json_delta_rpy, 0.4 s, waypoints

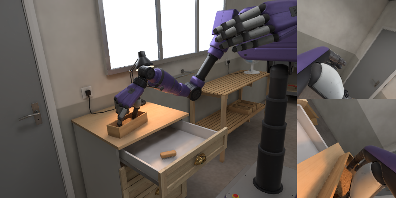R 839 -586 176, 10 -29 -95, 98 22 4, 73, tips 25 11 218, 27 142 219, 11 78 110, -18 75 98, -39 73 89. L 728 27 679, 11 -91 -39, -99 -9 -8, 168, tips 26 18 216, 37 -182 218, 7 -183 219, -22 -184 213, -49 -181 180. Camera 1554 448 710, -63 -71 -30, -73 68 -7

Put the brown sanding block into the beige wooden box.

{"right": {"position": {"x": -0.1, "y": 0.8, "z": -16.9}, "rotation": {"roll": -0.1, "pitch": -0.4, "yaw": 0.1}, "grip": 0.35, "thumb": {"thumb_x": 0.7, "thumb_y": 10.1, "thumb_z": 0.5}, "index": {"index_x": 0.2, "index_y": -8.9, "index_z": 0.1}, "middle": {"middle_x": 0.0, "middle_y": -0.1, "middle_z": 0.7}, "ring": {"ring_x": 0.3, "ring_y": -0.1, "ring_z": 0.3}, "little": {"little_x": 0.8, "little_y": -0.1, "little_z": 0.0}}, "left": {"position": {"x": -0.1, "y": 0.1, "z": 0.0}, "rotation": {"roll": 0.0, "pitch": -0.1, "yaw": 0.0}}}
